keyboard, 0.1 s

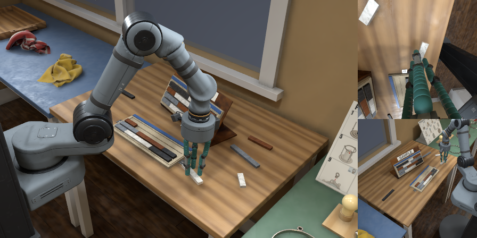R 58 814 898, -4 100 -4, 1 -4 -100, 29. Base. Camera 875, 1 57 82, 100 -1 0

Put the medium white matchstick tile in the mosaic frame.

> a12 w19 q1 x10
